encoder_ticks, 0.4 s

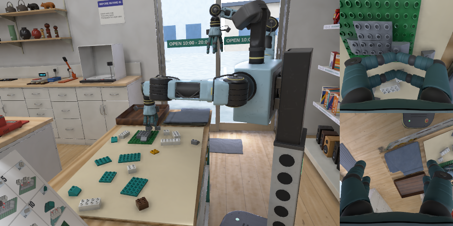R joints 2 140 27 92 -36 107 113, 360 -311 426, 0 0 -100, 0 100 0, 112, tips 19 -66 131, 19 66 131, -19 66 131, -19 -66 131. L joints 93 22 -103 70 -83 80 -22, 557 110 54, -1 0 -100, 35 -94 -1, 0, tips 19 6 109, 19 -7 109, -19 -6 108, -19 5 107. Torso joints 650. Base. Camera -171 1039 518, 52 -80 -31, -85 -53 -6
2070,3636,2354,3096,1638,3266,3330,112,19,-66,131,19,66,131,-19,66,131,-19,-66,131,3109,2297,871,2849,1108,2958,1801,0,19,6,109,19,-7,109,-19,-6,108,-19,5,107,650,0,0,2048

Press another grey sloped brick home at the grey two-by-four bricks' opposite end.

2070,3636,2354,3096,1638,3266,3330,112,19,-66,131,19,66,131,-19,66,131,-19,-66,131,3092,2295,864,2845,1098,2939,1799,0,19,1,106,19,1,103,-19,-1,104,-19,0,104,650,0,0,2048
